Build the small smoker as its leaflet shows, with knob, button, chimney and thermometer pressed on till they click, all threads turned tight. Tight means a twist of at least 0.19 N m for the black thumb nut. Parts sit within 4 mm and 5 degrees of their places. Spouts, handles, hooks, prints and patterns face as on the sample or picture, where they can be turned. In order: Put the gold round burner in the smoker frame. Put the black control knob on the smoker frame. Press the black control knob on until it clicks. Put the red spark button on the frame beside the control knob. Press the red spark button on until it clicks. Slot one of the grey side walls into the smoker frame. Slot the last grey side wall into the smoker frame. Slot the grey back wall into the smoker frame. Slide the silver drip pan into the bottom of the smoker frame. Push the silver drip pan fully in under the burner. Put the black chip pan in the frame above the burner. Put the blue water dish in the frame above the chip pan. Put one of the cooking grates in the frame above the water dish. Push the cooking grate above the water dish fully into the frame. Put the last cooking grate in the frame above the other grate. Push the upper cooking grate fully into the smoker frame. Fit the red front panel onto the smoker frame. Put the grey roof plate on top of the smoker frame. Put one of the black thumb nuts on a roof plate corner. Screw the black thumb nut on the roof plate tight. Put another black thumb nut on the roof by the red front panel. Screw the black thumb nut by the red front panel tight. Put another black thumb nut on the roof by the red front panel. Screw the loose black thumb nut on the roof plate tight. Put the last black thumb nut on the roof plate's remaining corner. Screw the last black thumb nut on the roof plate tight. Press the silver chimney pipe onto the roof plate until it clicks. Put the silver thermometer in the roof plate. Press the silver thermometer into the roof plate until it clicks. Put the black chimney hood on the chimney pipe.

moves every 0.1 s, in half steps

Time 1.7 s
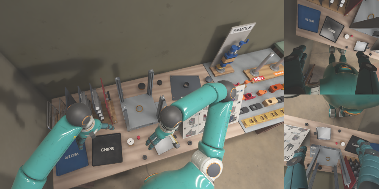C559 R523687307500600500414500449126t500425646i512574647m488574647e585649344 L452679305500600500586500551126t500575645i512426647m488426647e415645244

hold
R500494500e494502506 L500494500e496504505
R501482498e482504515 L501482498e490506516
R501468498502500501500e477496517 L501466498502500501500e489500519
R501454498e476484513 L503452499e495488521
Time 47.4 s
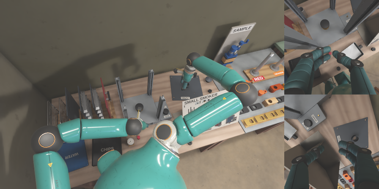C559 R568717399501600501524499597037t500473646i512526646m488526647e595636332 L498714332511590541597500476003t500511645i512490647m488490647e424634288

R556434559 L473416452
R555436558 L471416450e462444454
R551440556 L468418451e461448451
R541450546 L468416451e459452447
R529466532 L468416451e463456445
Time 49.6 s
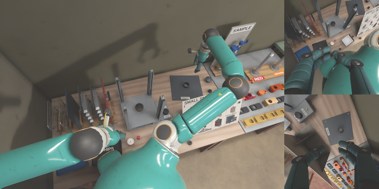C559 R585698415502600501525499597037t500473646i512526646m488526647e591638340 L475652301511591541597500475003t500511645i512490647m488490647e399609251

B493497475
B489495461
B485494448
B482493438
B479492431
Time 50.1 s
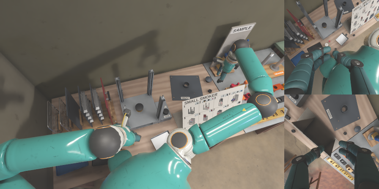C559 R620698393502600500541499591037t500473646i512526646m488526647e610638321 L492652300518591538591500458003t500511645i512490647m488490647e406609263

R501500498 B478492427
B478493426
B479493428
B481493433
B483493442
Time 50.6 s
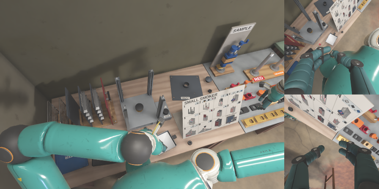C559 R660698353502600500562499578037t500473646i512526646m488526647e635638282 L513652293526591533578500438003t500511645i512490647m488490647e423609280

B486495453
B490496465
B495498480
hold
hold
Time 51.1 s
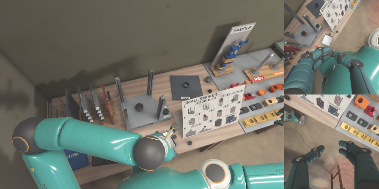C559 R674698332502600500570499571037t500473646i512526646m488526647e642638264 L522652289530591530571500429003t500511645i512490647m488490647e431609285

hold
hold
hold
hold
hold
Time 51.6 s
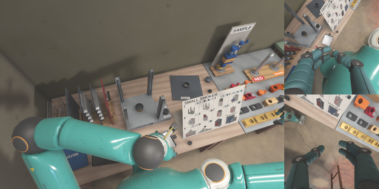C559 R674698333502600500570499571037t500473646i512526646m488526647e642638265 L522652289530591530571500430003t500511645i512490647m488490647e431609285

hold
hold
R500500500
R496502500500496500500
R484506501500488500500
R470510500500478500500
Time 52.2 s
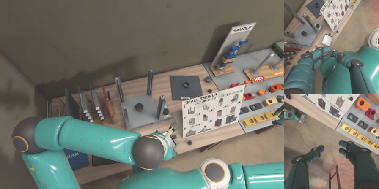C559 R672699333502600500566499575037t500473646i512526646m488526647e642638264 L522652290530591530571500430003t500511645i512490647m488490647e431609285

R460514499500468500500
R454516498500462500500
R452516500500460500500
R452516500500460500500
R452516500500462500500
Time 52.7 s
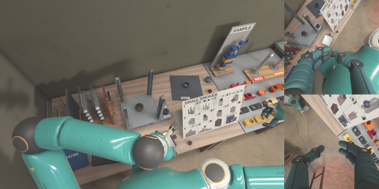C559 R660703333502600500536499593037t500473646i512526646m488526647e641638260 L522652290530591530571500430003t500511645i512490647m488490647e431609285

R452518498500462500500
R452518498500462500500
R452516500500462500500
R452516500498460500500
R452516500498460502500
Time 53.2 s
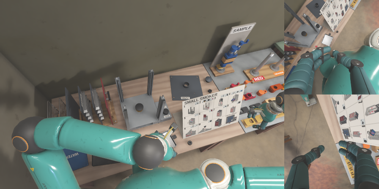C559 R647707333502600500500500600037t500473646i512526646m488526647e641638259 L522652289530591530571500430003t500511645i512490647m488490647e431609285

R452518500500462502500e504510498
R452518498500462500500
R454516498500462500500
R452516498500462500500
R452518500500462500500
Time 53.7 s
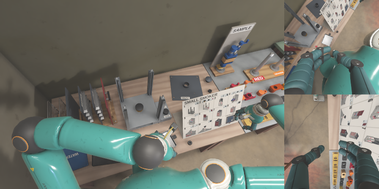C559 R635712333502600500468500595037t500473646i512526646m488526647e642639259 L522652289530591530571500430003t500511645i512490647m488490647e431609285

R452518500500460500500
R452516498500460500500
R452516498500462500500
R452516500500462500500
R452518500498462500500
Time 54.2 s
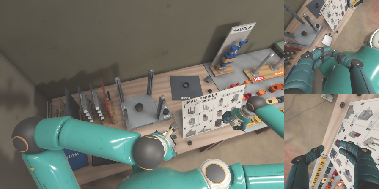C559 R621717333502600501434501575037t500473646i512526646m488526647e642639263 L522652289530591530571500430003t500511645i512490647m488490647e431609285

R452518500498462500500
R452518500500460502500
R452516498500460502500
R454516498500462500500e502510524
R452516500500462500500e502512528
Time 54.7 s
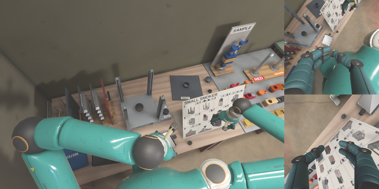C559 R608721333501600500411501546037t500473646i512526646m488526647e642641270 L521652289530591530571500430003t500511645i512490647m488490647e431609285

R452518500500462500500
R452516500500462500500
R452516498500462500500
R452518498500460500500
R452518498500460500500
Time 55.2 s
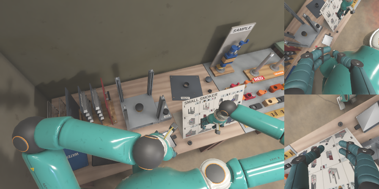C559 R594726333501600501401501511037t500473646i512526646m488526647e642643279 L522652289530591530571500430003t500511645i512490647m488490647e431609285

R452516500500462500500
R452516500500462500500
R452518500500462500500
R452518498500462500500
R452516498500462500500
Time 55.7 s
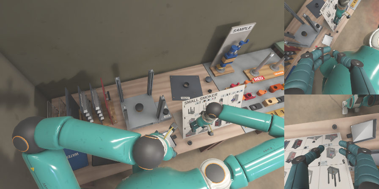C559 R583730333501600501402502479037t500473646i512526646m488526647e639645292 L522652289530591530571500430003t500511645i512490647m488490647e431609285

R452516498500460500500
R454516500500460500500
R454518500500462502500
R452518500500462500500
R452516498500462500500e470512554
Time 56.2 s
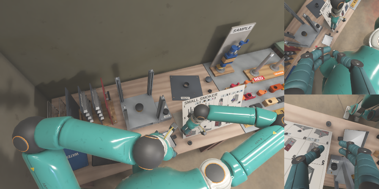C559 R568735333501600501418501442037t500473646i512526646m488526647e634650306 L522652289530591530571500430003t500511645i512490647m488490647e431609285

R452516500500462500500
R452516500500460500500
R452518498500460500500
R452518498500462500500
R452516500500462500500
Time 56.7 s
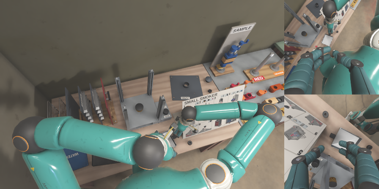C559 R557740333501600501441501419037t500473646i512526646m488526647e625654319 L522652289530591530571500430003t500511645i512490647m488490647e431609285

R452516500500462500500
R452516500500462502500
R452518500500462502500
R452518498500460500500
R452516498500460500500
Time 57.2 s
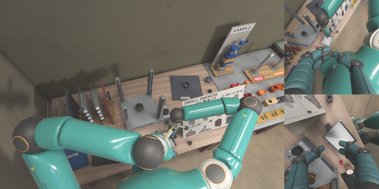C559 R543744332501600501474501404037t500473646i512526646m488526647e613660330 L522652289530591530571500430003t500511645i512490647m488490647e431609285

R452516500500462500500e451512532
R452516500500462500500e450510530
R452516498500462500500
R454518498500462500500
R454518500500462500500
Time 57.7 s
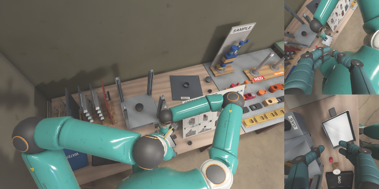C559 R529749332501600501513500401037t500473646i512526646m488526647e600664338 L521652290530591530571500430003t500511645i512490647m488490647e431609285

R452516500500462500500
R452516498500460500500
R452516498500460502500
R452518500500462502500
R452518500502462500500
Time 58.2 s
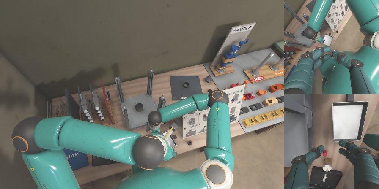C559 R517753332500600500545500410037t500473646i512526646m488526647e587668343 L522652289530591530571500430003t500511645i512490647m488490647e431609285

R452516498502462500500
R452516498500462500500
R452516500500460500500e449506506
R452516500500460500500e449506506
R452516498500462502500e452510504
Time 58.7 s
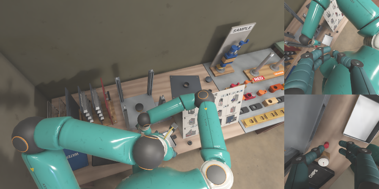C559 R503758332501600501576500435037t500473646i512526646m488526647e572671345 L522652290530591530571500430003t500511645i512490647m488490647e431608285

R456518499500464500500
R464512501500470500500
R474508500500478500500
R486506499
R496502500500496500500
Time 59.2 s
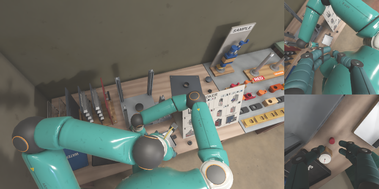C559 R496761332501600501588500452037t500473646i512526646m488526647e563674346 L522652289530591530571500430003t500511645i512490647m488490647e431609285

hold
R500500500
hold
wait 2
R500516500t500505500i500495500m500495500
R500532500
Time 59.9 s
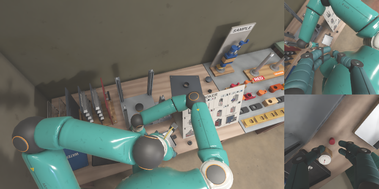C559 R496763332501600500588499452032t500475646i512524646m488524647e563674346 L522652289530591530571500430003t500511645i512490647m488490647e431609285

R500542500
R498542500t500507498i500495499m500494498
R498538500t500501500i500499500m500499500
R500534500
R500520500
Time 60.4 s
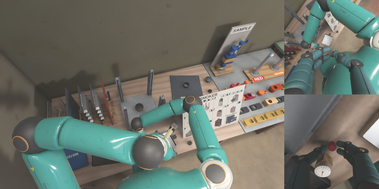C559 R496773332501600500588499452025t500479645i512520646m488521647e562681345 L521652289530591530571500430003t500511645i512490647m488490647e431609285

R500506500502500502500
R500500500
Rt500504500i500497500m500495500
Rt500505500i500496500
Rt500505500i500496500m500494500
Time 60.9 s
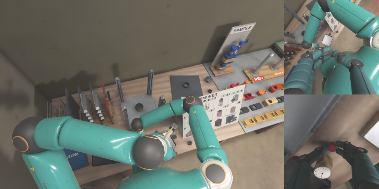C559 R496774332500600501588501452020t500481645i512519646m488518647e562682345 L522652289530591530571500430003t500511645i512490647m488490647e431609285

Rt500505500i500496500m500494500
Rt500504500i500496500
Rt500500499i500496501m500499500
Rt500510496i500494498m500492497
Rt500519491i500488494m500485493
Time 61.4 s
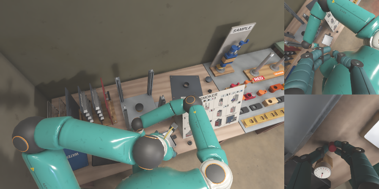C559 R496773332500600501588501452011t500485645i512514647m488514647e562682345 L522652290530591530571500430003t500511645i512490647m488490647e431609285

Rt500517493i500490495m500486494
Rt500515494i500490496m500487495
Rt500514494m500488495
hold
Rt500513495m500488496
R500496500i500491497m500489496
R500482500t500512495
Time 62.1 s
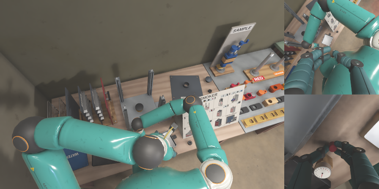C559 R496773332500600501588501452010t500486645i512514646m488513647e562682345 L522652290530591530571500430003t500511645i512490647m488490647e431609285

R500462500
R504446498t500511495i500491497
R508434495i500492497m500490496
R519422487498502500500t500510496e522444504
R529412482498504500500
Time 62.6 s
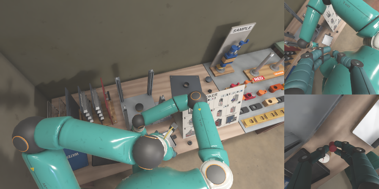C559 R498758331500600501588501452010t500486645i512514646m488513647e566672346 L521652290530591530571500430003t500511645i512490647m488490647e431609285

R538408479500508498500
R544408479500512498500t500512495i500491497m500489496
R551410484500516500500t500513494i500490496m500488495
R557414488498518500500t500515494i500489496m500487495
R565422495498520500500
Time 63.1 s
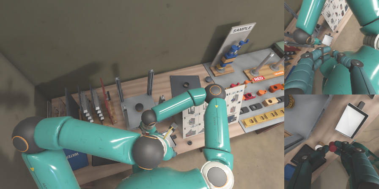C559 R510734326500600501581501441010t500487645i512514646m488513647e580656344 L521652290530591530571500430003t500511645i512490647m488490647e431609285

R574428502500520498500t500514494
R581440512500520498500e593454459
R586452523498518500500e598464449
R587466537498518500500t500511496i500491497m500489496
R586480551498520500500t500508497i500493498m500491497
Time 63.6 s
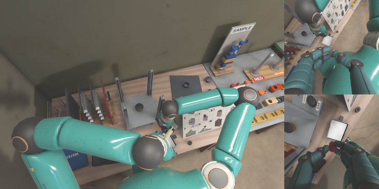C559 R529719329499600501570501429010t500487645i512514646m488513647e606646332 L522652289530591530571500430003t500511645i512490647m488490647e431609285

R577492566500520498500
R566506575500520498500m500492497
R549522586500520498500i500493497
R531534593500520500500t500507497i500494497
R509546593502520500500t500508497e478516522
